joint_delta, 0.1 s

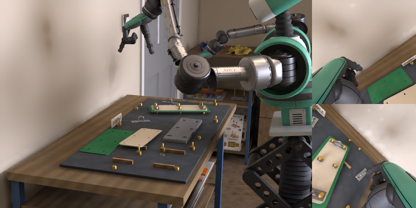R joints 45 108 -43 121 93 -43 14, 441 -397 144, 0 1 -100, 99 16 0, 72, tips 15 -12 123, 15 105 124, 6 44 74, -10 40 66, -21 39 60. L joints 92 38 -43 98 58 -109 41, 547 179 353, 0 0 -100, -100 0 0, 71, tips 15 12 123, 15 -104 124, 6 -44 74, -10 -40 66, -21 -39 60. Torso joints 229. Base. Camera -3 1742 600, 28 -92 -26, -96 -29 1

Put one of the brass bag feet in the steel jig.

R515493471499488507487501t500500500i500500501m500500500r500500500l501500500 L499500500500500501500501t500500500i500498500m500500500r500500500l500500500 B500500500
